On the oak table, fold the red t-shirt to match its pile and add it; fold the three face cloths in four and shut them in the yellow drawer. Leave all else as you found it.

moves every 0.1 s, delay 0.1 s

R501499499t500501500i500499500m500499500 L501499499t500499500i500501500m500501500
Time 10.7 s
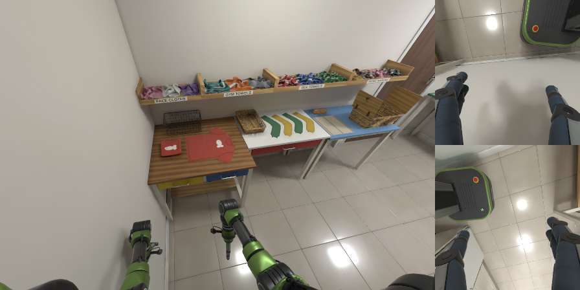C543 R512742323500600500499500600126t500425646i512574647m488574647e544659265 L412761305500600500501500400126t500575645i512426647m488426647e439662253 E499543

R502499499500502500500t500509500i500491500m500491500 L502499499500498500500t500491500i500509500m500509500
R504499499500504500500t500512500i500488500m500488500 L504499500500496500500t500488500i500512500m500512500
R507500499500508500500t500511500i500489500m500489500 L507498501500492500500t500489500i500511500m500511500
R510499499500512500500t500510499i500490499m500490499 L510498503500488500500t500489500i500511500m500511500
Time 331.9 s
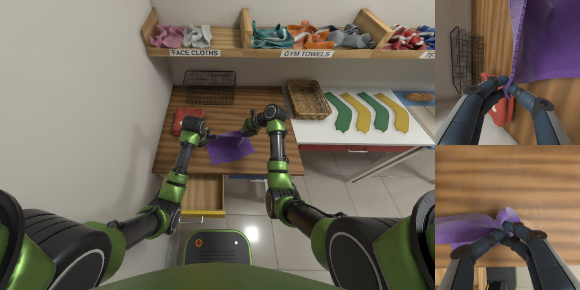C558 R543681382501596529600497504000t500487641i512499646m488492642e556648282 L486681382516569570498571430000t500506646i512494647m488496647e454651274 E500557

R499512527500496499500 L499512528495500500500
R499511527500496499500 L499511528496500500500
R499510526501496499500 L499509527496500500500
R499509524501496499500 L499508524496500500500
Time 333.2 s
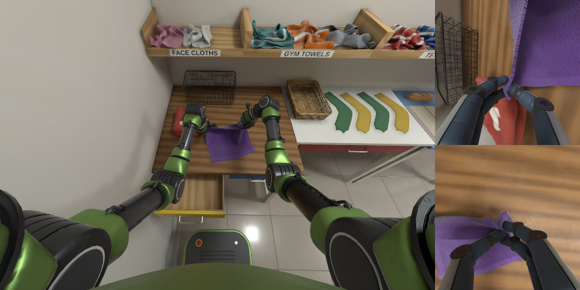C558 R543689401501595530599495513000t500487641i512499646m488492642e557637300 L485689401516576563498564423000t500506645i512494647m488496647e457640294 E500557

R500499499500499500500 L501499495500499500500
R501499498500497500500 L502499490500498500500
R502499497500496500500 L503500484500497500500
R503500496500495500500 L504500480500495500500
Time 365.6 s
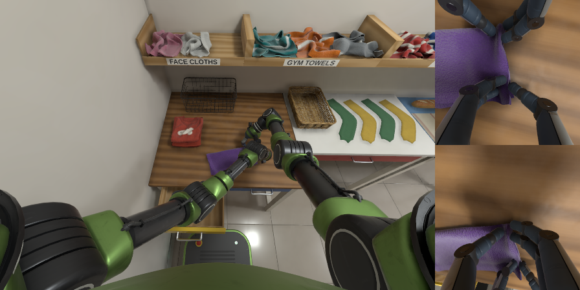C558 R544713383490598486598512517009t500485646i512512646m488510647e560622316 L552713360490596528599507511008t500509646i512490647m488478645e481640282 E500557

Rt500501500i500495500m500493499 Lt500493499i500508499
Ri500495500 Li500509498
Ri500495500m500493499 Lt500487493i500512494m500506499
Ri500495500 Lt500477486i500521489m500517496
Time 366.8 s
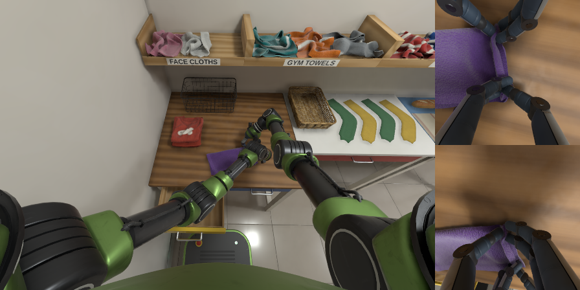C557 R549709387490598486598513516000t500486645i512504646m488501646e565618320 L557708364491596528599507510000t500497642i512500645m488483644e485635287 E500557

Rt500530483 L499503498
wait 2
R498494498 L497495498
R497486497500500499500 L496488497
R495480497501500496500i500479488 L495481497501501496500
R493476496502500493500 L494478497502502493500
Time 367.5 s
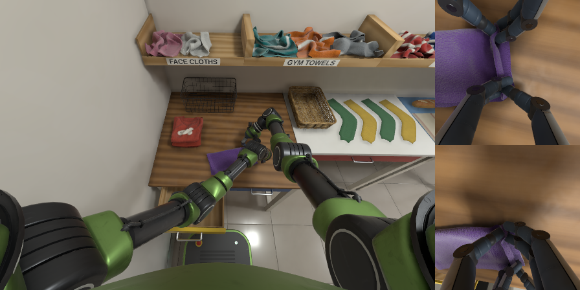C557 R549707386490598485598513516000t500487645i512501645m488500646e564621318 L557707364491596527599507509000t500497642i512500645m488483644e484636286 E500557

R491476495502500493500t500527485i500482489m500479487 L491477496502502493500
R490478495t500522489i500486492m500483490 L489479496
R492485496t500516493i500490495m500487493 L492485497
Rt500514494i500492496m500489494
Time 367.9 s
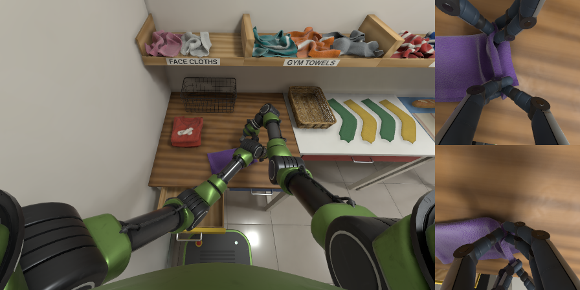C558 R541704381497599487598505518000t500487645i512501645m488500646e556633306 L549704358498596529600500509000t500497642i512500645m488484644e474645276 E500557

hold
hold
R499499499 L499499499
hold
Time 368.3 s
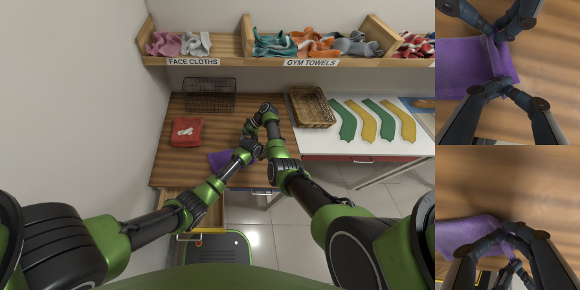C558 R540702380497599487598505518000t500487645i512502645m488500646e556634305 L548702358498596529600500509000t500497642i512500645m488484644e474645276 E500557

hold
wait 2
R499500500
L498499499
R498499499
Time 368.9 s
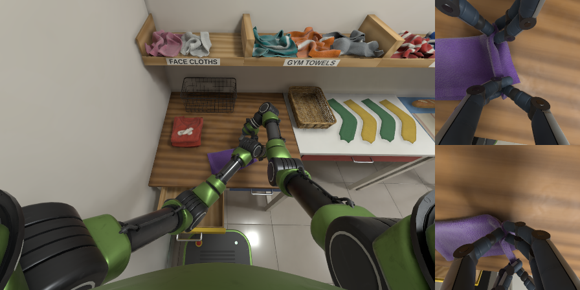C558 R540702381497599487598505518000t500487645i512502645m488500646e556633305 L548702358498596529600500509000t500497642i512500645m488484644e474645276 E500557

hold
hold
R497494498501500498500 L497495499501501498500
R495489498501500496500 L495489498502502496500
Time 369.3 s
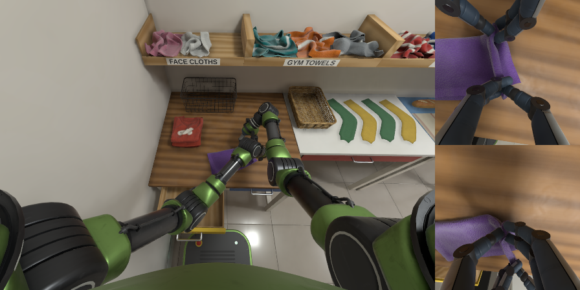C558 R540702381497599487598505518000t500487645i512502645m488500646e556633305 L548702358498596529600500509000t500497642i512500645m488484644e473645276 E500557

R489482496502499493500 L490483496502503494500
R484478495502499492500 L485478495503503493500
R478476493503500491500 L478476494503503492500
R474476492503500491500 L473476492503503492500
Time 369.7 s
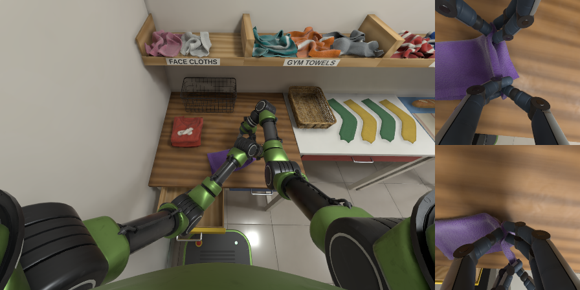C558 R537697380504599489598499518000t500487645i512502645m488500646e553636302 L545697357504595532600494506000t500497642i512500645m488484644e469648272 E500557

R470476491502500491500 L470477492502503492500
R468479490502500492500 L468479491502503493500
R467482490502500492500 L466482491502503493500
R466486490502499492500 L465486490502503493500
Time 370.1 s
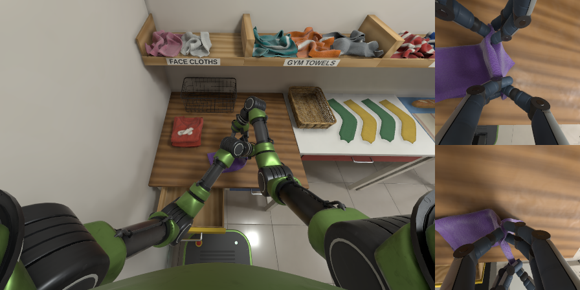C557 R533685382514599492598487517000t500487645i512502645m488501646e551634303 L541685359515593534599484500000t500497642i512500645m488484644e464648271 E500557

R464489489502499492500 L464490489502503492500
R463492489502499492500 L464493489502503492500
R463496489502500492500 L463497489502503493500
R463499489502500492500 L463500489502503493500
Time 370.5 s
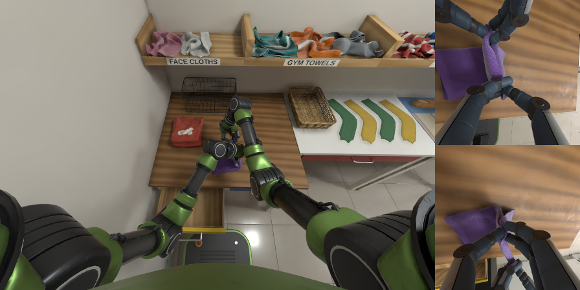C557 R521681379524597495596477517000t500487645i512502645m488501646e544635301 L529681356525590536597475496000t500497642i512500645m488484644e456651263 E500557

R463503489503500492500 L464504489503503493500
R464506489503500492500 L464507490503503492500
R465511489503499492500 L465511490503503492500
R467515490503499492500 L467515490502503492500
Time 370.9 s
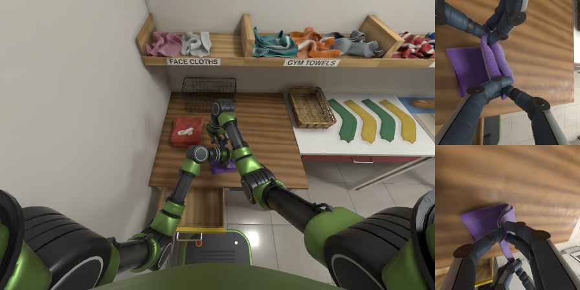C557 R509682375534594497593467516000t500487645i512502645m488501646e537634299 L516682353534586537594466492000t500497642i512500645m488484644e449653254 E500557

R469519491503499491500 L470520491502503492500
R472522492503500491500 L472523492503503492500
R475527492503500491500 L475527493503503492500
R479530493503500491500 L479530494503503492500
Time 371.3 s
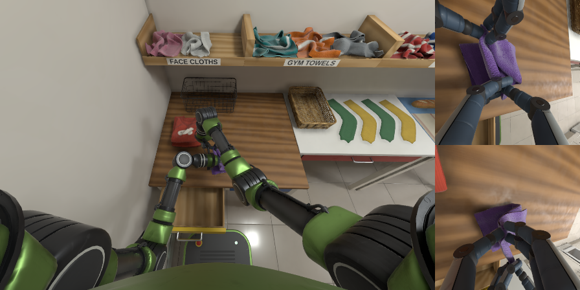C557 R498688373544590501589457516000t500487644i512502646m488501646e530632299 L505688350545581538589457487000t500497642i512500645m488484644e447653246 E500557

R485530494503499492500t500516494i500490495m500487494 L485531495502503492500
R490528496502499493500t500518492i500487494m500485492 L490529496502503493500
R495524497502499494500i500488494 L494524497502503495500
R497518499502500496500t500515493i500489494m500487493 L497519498502502496500
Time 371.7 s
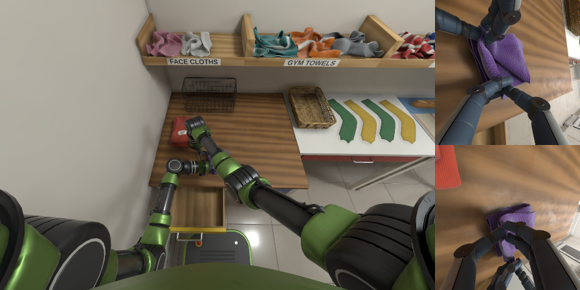C557 R492699371553585503583447515000t500487645i512503646m488501647e524629300 L499698348554575538584449482000t500497642i512500645m488484644e447653245 E500557

R499511499t500514494i500490495m500488494 L499511499
hold
hold
hold
